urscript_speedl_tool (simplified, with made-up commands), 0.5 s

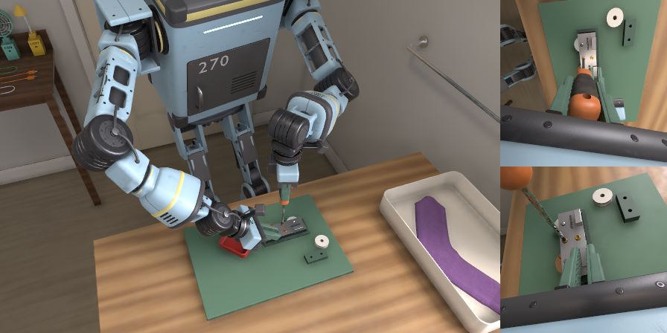R 56 896 618, 72 65 25, 33 0 -95, 10. L 79 757 654, 1 100 1, 1 1 -100, 32. Base. Camera 942, -1 72 70, 100 1 0

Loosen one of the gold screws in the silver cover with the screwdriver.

right: speedl(in_tool([0.000, 0.000, 0.000, 0.00, 0.00, 0.00]), a=5)
right: rq_move(255)
left: speedl(in_tool([0.002, -0.002, -0.008, 0.01, -0.01, 1.20]), a=5)
left: rq_move(255)
set_base([0.000, 0.000, 0.000])
